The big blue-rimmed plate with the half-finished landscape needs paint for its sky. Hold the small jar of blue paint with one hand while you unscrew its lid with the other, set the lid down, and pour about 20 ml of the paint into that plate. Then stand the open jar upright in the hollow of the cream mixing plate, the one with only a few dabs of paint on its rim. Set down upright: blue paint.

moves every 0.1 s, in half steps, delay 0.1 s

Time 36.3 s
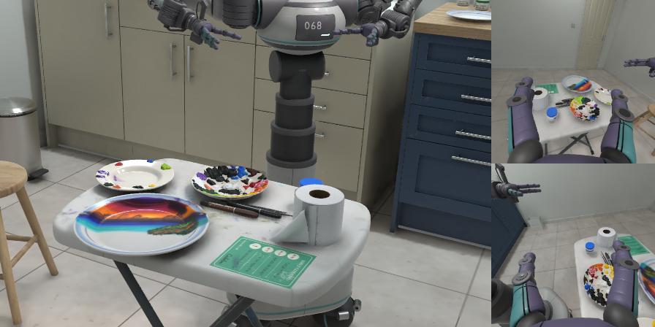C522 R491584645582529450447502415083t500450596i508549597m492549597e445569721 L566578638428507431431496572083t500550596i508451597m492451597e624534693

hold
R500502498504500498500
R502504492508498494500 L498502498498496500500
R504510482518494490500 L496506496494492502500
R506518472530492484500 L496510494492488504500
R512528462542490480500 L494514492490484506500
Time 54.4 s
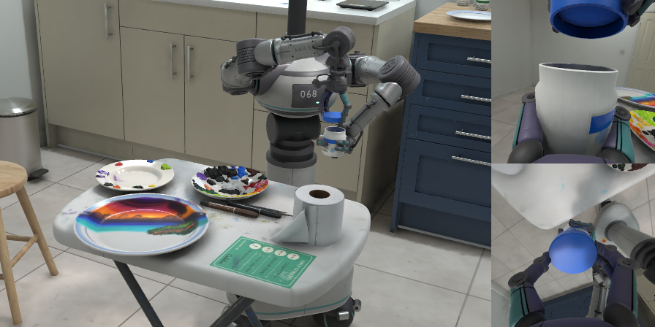C522 R554619612500600499448501585045t500471595i508527596m492527596e507592638 L555637609475474407403500526015t500516594i508489594m492490593e602608662

R472498478500574500500 L502500500500492500500
R472498478500574500500 L504500502500490500500
R472498478500574500500 L504500500500488500500
R472498480500576500500 L502500500500488500500
R472498480500576500500 L502500500502490500500
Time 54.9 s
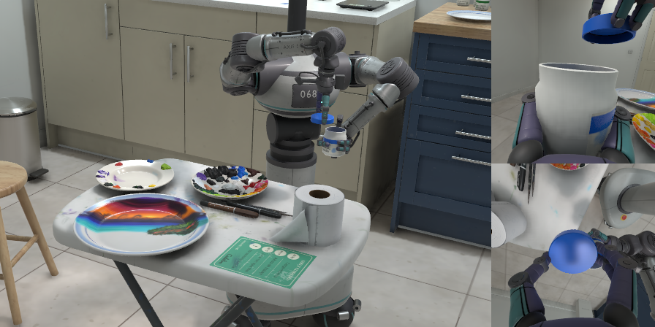C522 R547619606500600500508501600045t500471595i508527596m492527596e504590639 L556637609482474405402500518015t500516594i508489594m492490593e601609662

R474500480500576500500 L502500500500494500500
R478506480498576500500 L500500500500496500500
R480512484498576500500e488508496
R482520488500574500500
R486526490500574500500
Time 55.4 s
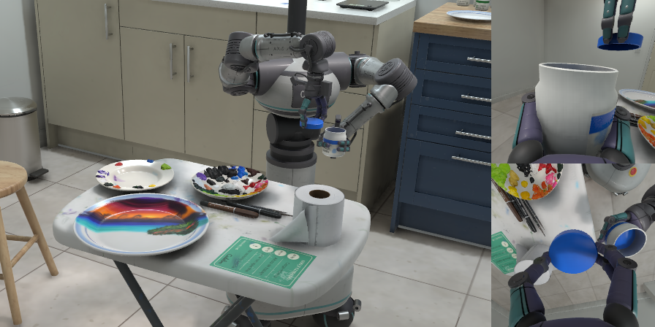C522 R540621601500600499572501570045t500471595i508527596m492527596e501590639 L556637609487474404401500514015t500516594i508489594m492490593e600610662

R490530492500576500500
R492534494500576498500
R492536494500576498500
R492536496500576500500
R492534496500576500500e490512494
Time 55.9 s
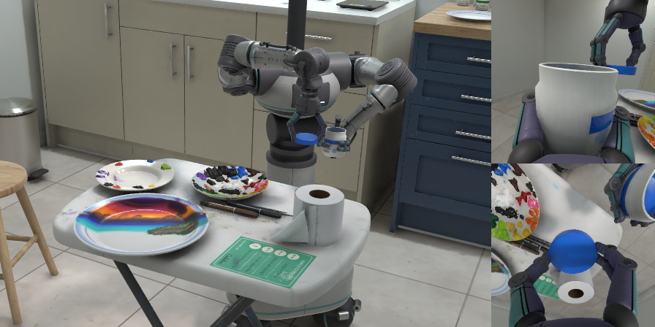C522 R538630599500600500600500506045t500471595i508527596m492527596e498592638 L556637609487474404401500514015t500516594i508489594m492490593e600610662

R492534494500576500500e490514494
R492534494500576500500e492510496
R490534494500576500500
R490536494500576500500
R492536494498576500500
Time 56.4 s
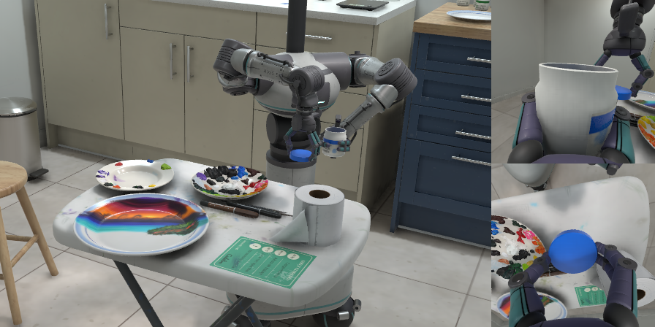C522 R535641597500600500575500434045t500471595i508527596m492527596e496595636 L556637609487474404401500514015t500516594i508489594m492490593e600610662

R492534494498576500500
R492534494500576498500
R492536494500574498500e498516492
R492538494500568500500
R494544496500554500500
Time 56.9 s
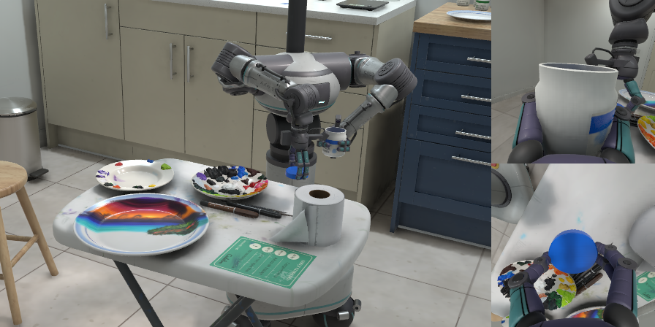C522 R533650596500600500522500402045t500471595i508527596m492527596e495597636 L556637609487474404401500514015t500516594i508489594m492490593e600610662

R496548498498540500500 Lt500470481i500525483m500519493
R498548498500524500500
R500544498500510500500
R500536500
R500524502
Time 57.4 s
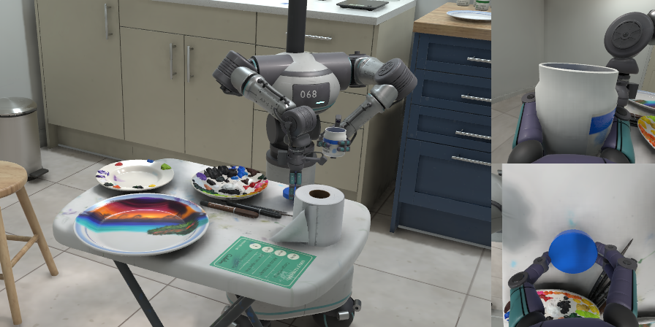C522 R533662595500600500496500400045t500471595i508527596m492527596e496601634 L556637609487474404401500514015t500516594i508490594m492490594e600610662

R500514502
R500508500t500533488i500472491m500473491
Rt500512499i500490499m500490499
Rt500499500i500500501m500500501
Ri500501500m500501500
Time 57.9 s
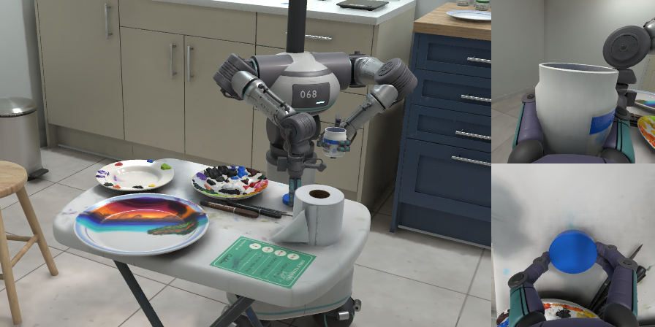C522 R533665595500600499496499400047t500470596i508528597m492528597e497603633 L556637609487474404401500514015t500516594i508490594m492490594e600610662

hold
Rt500501500i500501500
Rt500498500i500502500m500502500
Rt500494500i500506500m500506500
Rt500493500i500507500m500508500
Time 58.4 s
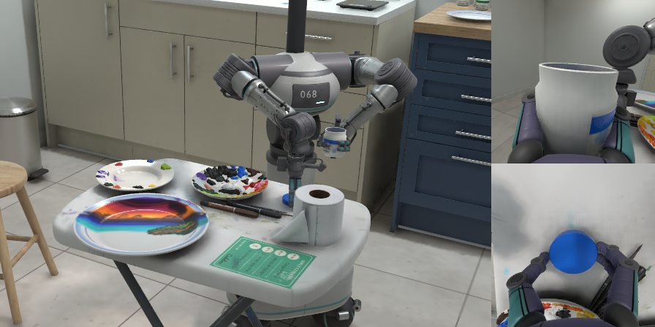C522 R533665595500600499496499400052t500468595i508531597m492530597e497603633 L556637609487474404401500514015t500516594i508490594m492490594e600610662

Rt500496501i500505500m500506500
Rm500502500
hold
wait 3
R500496500
R500492500
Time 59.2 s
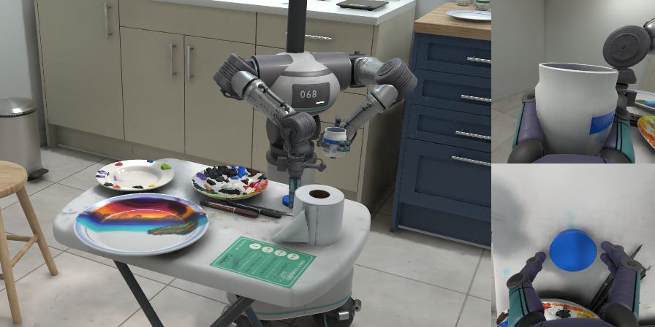C522 R532665595500600500496500400062t500463596i508536597m492536597e497603633 L556637609487474404401500514015t500516594i508490594m492490594e600610662

R500482500
R500470502
R502452504500506500500
R504438506500514500500t500498500i500502500m500502500e496474508
R510424510500526500500t500495500i500505500m500505500e498468512
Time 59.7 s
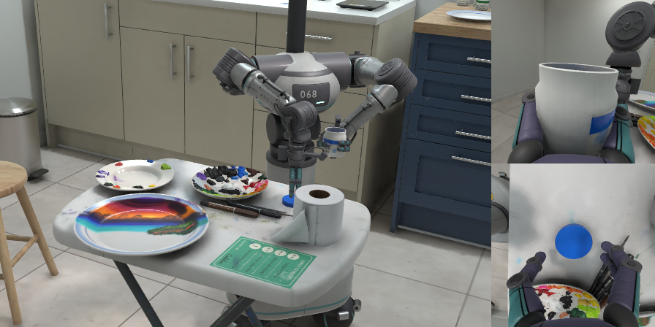C522 R533655596500600499491499400063t500462596i508536597m492536597e496598635 L556637609487474404401500514015t500516594i508490594m492490594e600610662

R516414516500536500500
R520406522500546500500
R524404524500554500500
R528410528498556496500
R534420536494556492500
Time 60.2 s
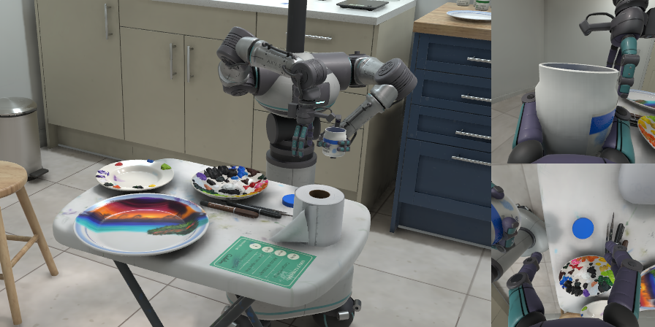C522 R538633600500600499454499411072t500458596i508541597m492541597e498588640 L556637609487474404401500514015t500516594i508490594m492490594e600610662

R542440548486556486500e494454534
R552460556478556480500
R554476558474550476500
R550490554474542478500
R536498540480530484500
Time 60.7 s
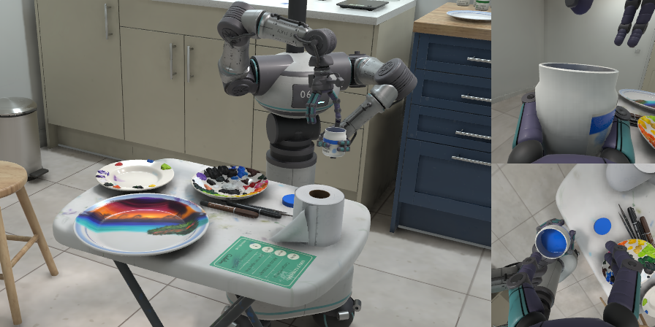C522 R552620615513596476416499446072t500458596i508541597m492541597e498573653 L556637609487474404401500514015t500516594i508490594m492490594e600610662

R522498526488520490500 Lm500520492
R510498512494510494500
hold
R500500500
hold
Rt500502500i500499500m500498500
